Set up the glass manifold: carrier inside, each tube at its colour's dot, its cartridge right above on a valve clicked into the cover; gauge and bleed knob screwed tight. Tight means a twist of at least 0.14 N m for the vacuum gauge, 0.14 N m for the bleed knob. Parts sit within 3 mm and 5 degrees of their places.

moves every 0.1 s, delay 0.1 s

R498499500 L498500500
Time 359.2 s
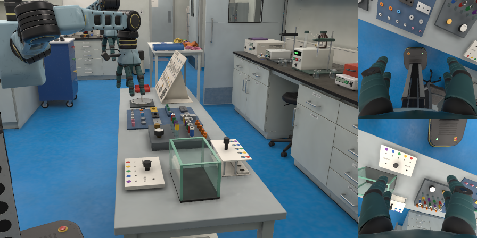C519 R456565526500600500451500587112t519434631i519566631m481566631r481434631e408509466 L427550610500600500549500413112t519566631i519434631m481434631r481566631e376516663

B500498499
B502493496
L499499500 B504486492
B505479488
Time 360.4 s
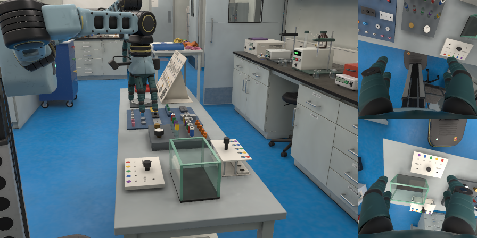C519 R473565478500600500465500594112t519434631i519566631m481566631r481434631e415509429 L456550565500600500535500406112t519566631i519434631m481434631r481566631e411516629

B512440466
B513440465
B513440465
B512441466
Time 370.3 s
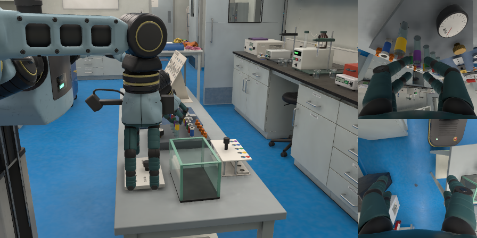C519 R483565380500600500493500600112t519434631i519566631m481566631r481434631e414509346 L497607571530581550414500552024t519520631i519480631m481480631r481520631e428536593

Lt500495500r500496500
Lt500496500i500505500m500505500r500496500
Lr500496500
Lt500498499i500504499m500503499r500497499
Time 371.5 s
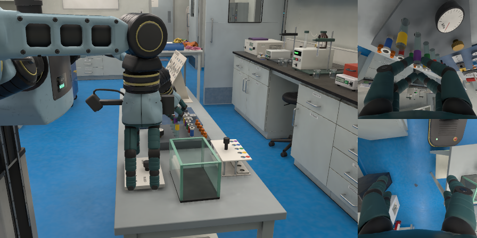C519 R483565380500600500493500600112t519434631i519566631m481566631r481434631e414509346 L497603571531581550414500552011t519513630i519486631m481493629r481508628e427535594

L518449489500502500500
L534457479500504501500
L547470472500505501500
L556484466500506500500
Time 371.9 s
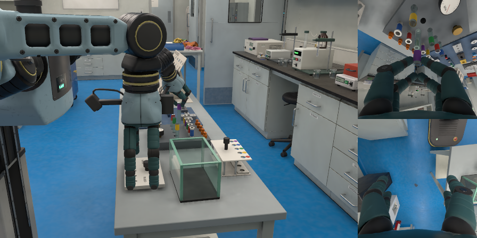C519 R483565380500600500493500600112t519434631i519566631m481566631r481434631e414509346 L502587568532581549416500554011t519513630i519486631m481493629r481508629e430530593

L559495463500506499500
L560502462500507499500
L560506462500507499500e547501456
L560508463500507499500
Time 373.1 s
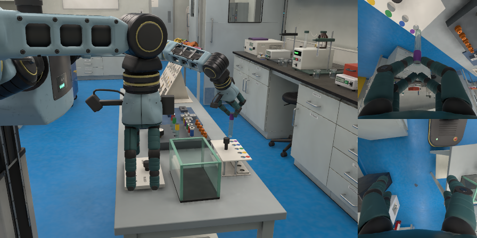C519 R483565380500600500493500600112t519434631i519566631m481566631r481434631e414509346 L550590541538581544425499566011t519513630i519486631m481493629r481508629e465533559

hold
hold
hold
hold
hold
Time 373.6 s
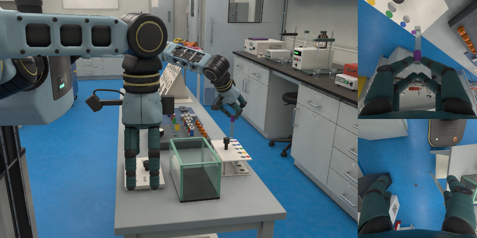C519 R483565380500600500493500600112t519434631i519566631m481566631r481434631e414509347 L550592541539581544425500566011t519513630i519486631m481493629r481508629e465534558

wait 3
L498501501499501499500t500496499i500510496
L498503501498501498500
L498504501
L498505501
L498509501
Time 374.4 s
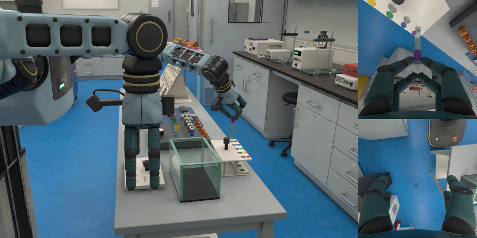C519 R483565380500600500493500600112t519434631i519566631m481566631r481434631e414509346 L550592541541581543426502567011t519514631i519486631m481493629r481508629e465534559

L499515501
L499524500
L499530501
L498530500e502511493
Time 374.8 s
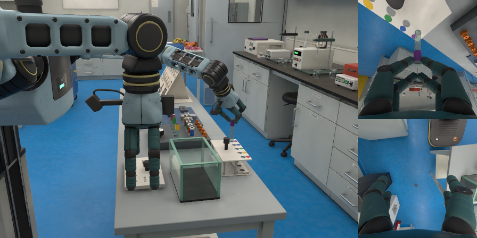C519 R483565380500600500493500600112t519434631i519566631m481566631r481434631e414509346 L550597541541581543426502567011t519514631i519486631m481493629r481508629e465537559

L498526501
L498518501
L498512501
L499506500
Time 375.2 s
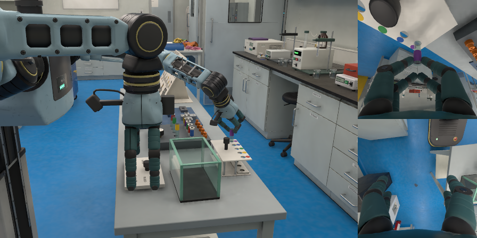C519 R483565380500600500493500600112t519434631i519566631m481566631r481434631e414509347 L550606541541581543426502567011t519514631i519486631m481493629r481508629e465540557

hold
hold
hold
Lt500496499i500506498
Lt500499500i500502499
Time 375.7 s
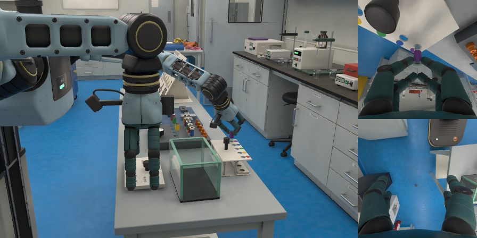C519 R483565380500600500493500600112t519434631i519566631m481566631r481434631e414509347 L550608540541581542426502567011t519514631i519486631m481493629r481508629e465541557

Lt500501500i500499500m500499500r500501500
Lt500503500i500497500m500496500r500504500
Lt500505500i500495500m500494500r500506500
Lt500506500i500494500m500491501r500508501
Lt500503500i500497500m500491502r500507502
Lm500493502r500506502
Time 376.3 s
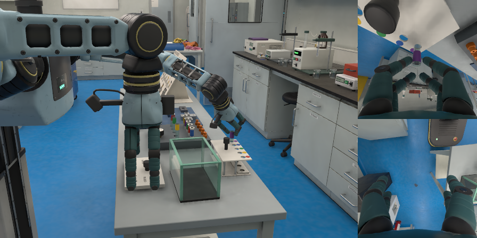C519 R483565380500600500493500600112t519434631i519566631m481566631r481434631e414509347 L550608540541581542426502567019t519518631i519482631m481489629r481512629e465541557

L499498501
L499493501m500497501r500503501
L499485501
L498473502
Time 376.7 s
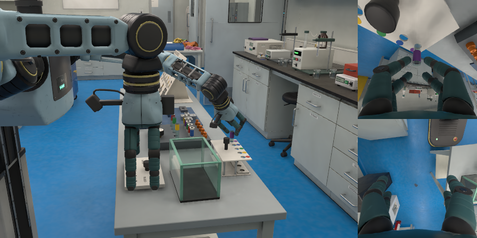C519 R483565380500600500493500600112t519434631i519566631m481566631r481434631e414509347 L550607540541581543426502567023t519520631i519480631m481481631r481519631e465541557

L495464505500499500500
L486463515500497500500
L476467526500496500500
L466478538500494501500
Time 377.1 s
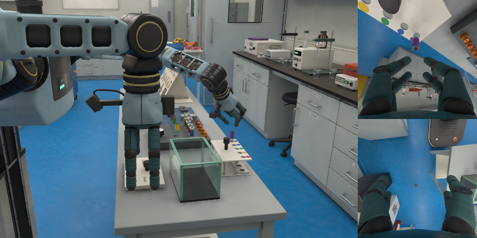C519 R483565380500600500493500600112t519434631i519566631m481566631r481434631e414509347 L549597542541581543425502566023t519520631i519480631m481480631r481520631e464536561

L458489546500493501500e472489543
L454497550500491501500
L452503552500490502500
L452506552500490502500
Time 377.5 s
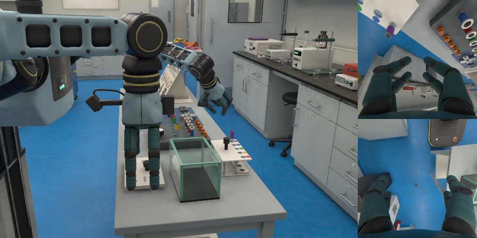C519 R483565380500600500493500600112t519434631i519566631m481566631r481434631e414510347 L536592555538581545421503561023t519520631i519480631m481480631r481520631e455532575

L452507552500490502500
L452508552500489501500
L451508552500489501500
L451508552501489501500
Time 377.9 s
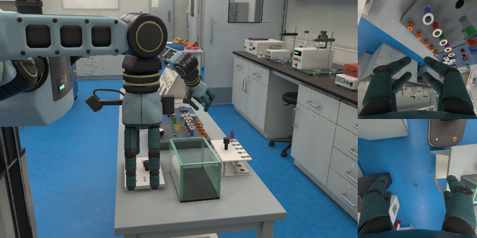C519 R483565380500600500493500600112t519434631i519566631m481566631r481434631e414510346 L520594571531581549415502552023t519520631i519480631m481480631r481520631e441533587

L452507551501490501500
L453507549501491501500
L456508547501492501500
L462509539501494501500
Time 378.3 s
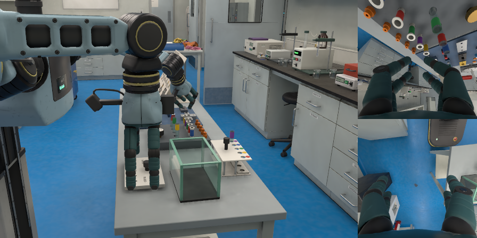C519 R483565380500600500493500600112t519434631i519566631m481566631r481434631e414510346 L504596588526581553409501542023t519520631i519480631m481480631r481520631e425533595

L470509531501495501500
L479509521
L486509514
L492508508500499500500
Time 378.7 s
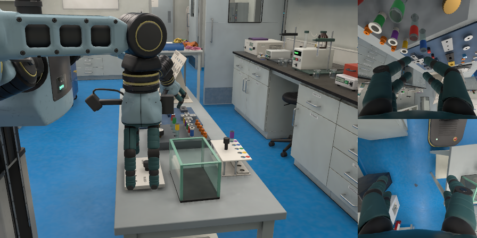C519 R483565380500600500493500600112t519434631i519566631m481566631r481434631e414510346 L493599599522581555407500537023t519520631i519480631m481480631r481520631e414534597

L495506504
L497504502
hold
hold
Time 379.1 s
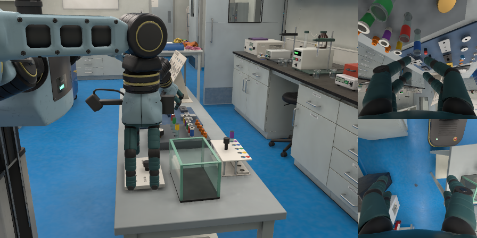C519 R483565380500600500493500600112t519434631i519566631m481566631r481434631e414510346 L491602601521581555407500536023t519520631i519480631m481480631r481520631e412534598

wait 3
L499499499
L500499498
hold
hold
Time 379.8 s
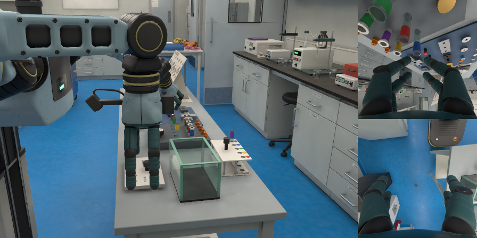C519 R483565380500600500493500600112t519434631i519566631m481566631r481434631e414510346 L491602601521581555407500536023t519520631i519480631m481480631r481520631e412534598

hold
hold
L499504500
L499508500
L499512500
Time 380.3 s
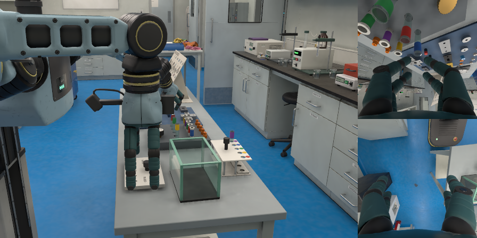C519 R483565380500600500493500600112t519434631i519566631m481566631r481434631e414510346 L492602601521581555407500536023t519520631i519480631m481480631r481520631e412534598

L499513500
L499511500
L499508500e504498500
hold
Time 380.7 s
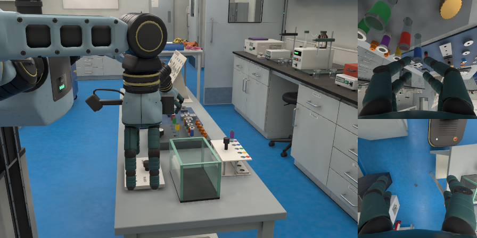C519 R483565380500600500493500600112t519434631i519566631m481566631r481434631e414510346 L492606601521581555407500536023t519520631i519480631m481480631r481520631e413535597

L499501499
hold
hold
hold
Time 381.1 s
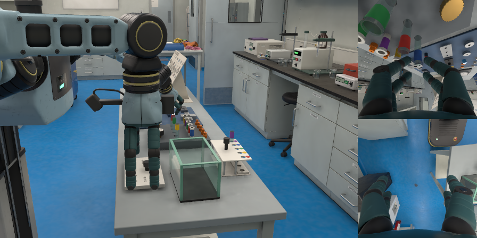C519 R483565380500600500493500600112t519434631i519566631m481566631r481434631e414509346 L492607601521581555407500536023t519520631i519480631m481480631r481520631e414534597

Lt500495500i500505500m500505500r500495500
hold
Lt500495500m500505500r500495500
Lt500496500i500505500m500505500r500495500
Lt500497499i500504499m500505499r500496499
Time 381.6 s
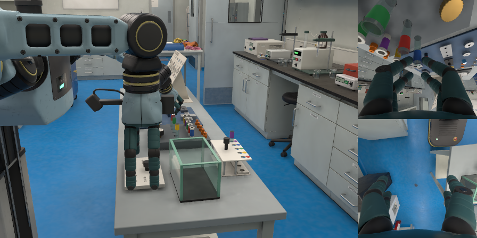C519 R483565380500600500493500600112t519434631i519566631m481566631r481434631e414509346 L492607601521581555407500536015t519515631i519484631m481484631r481515631e414534597

Lt500495498i500508497m500508497r500493497
L499499500r500494497
L499492500t500494498i500509497m500506498r500494498
L499483500
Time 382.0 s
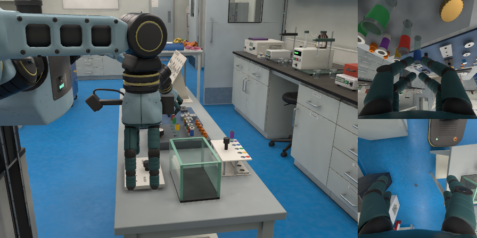C519 R483565380500600500493500600112t519434631i519566631m481566631r481434631e414509346 L492607601521581555407500536011t519514631i519486631m481490630r481510630e414534597

L499469500
L500456500
L502441497
L506431492500502500500
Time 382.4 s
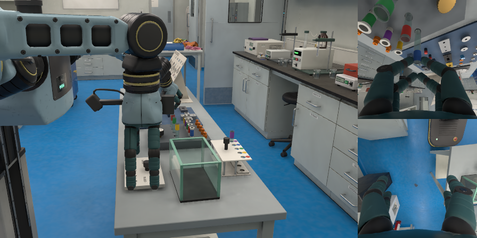C519 R483565380500600500493500600112t519434631i519566631m481566631r481434631e414509346 L492599601521581554407500536011t519513631i519486631m481493629r481507629e411533598

L516429480500504500500
L527434467501506500500
L538446453501507500500e550484487
L546459443500508500500
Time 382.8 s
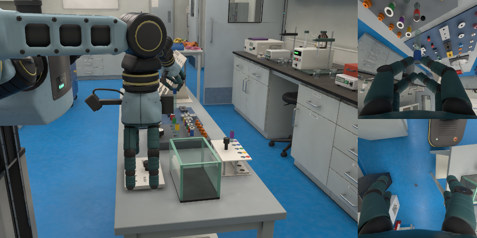C519 R483565380500600500493500600112t519434631i519566631m481566631r481434631e414509346 L495579597523581554408501539011t519513631i519486631m481493629r481507629e414530597

L551471437500508500500
L553481434500509500500
L553488432500510500500
L553494431500510499500
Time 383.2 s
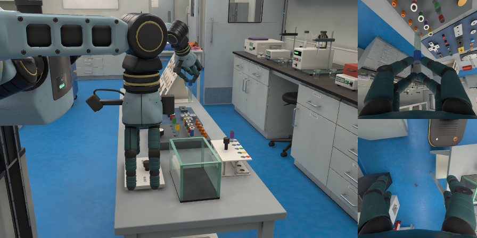C519 R483565380500600500493500600112t519434631i519566631m481566631r481434631e414509346 L513566577528581551412500548011t519513631i519486631m481493629r481507629e434525591

L554500431500510499500
L554506432500510499500e552499445
L553515433500510499500e546501441
L550525437500510499500
